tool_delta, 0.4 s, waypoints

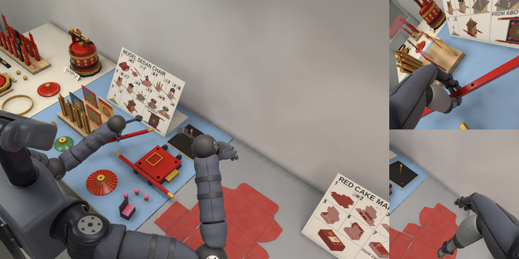R 128 981 759, 0 100 0, 64 0 77, 96, tips 15 -12 123, 21 106 124, 4 106 125, -13 107 122, -28 104 102. L -291 1274 1124, 0 100 0, 45 0 -89, 9, tips 15 -32 125, 24 -56 126, 6 -57 125, -10 -42 57, -22 -40 52. Camera 1353, 4 73 68, 100 -6 0

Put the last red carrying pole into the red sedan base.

R500500500500500500500 L555537495500500534491t503484495i498509497m500506497r501500500l500500500
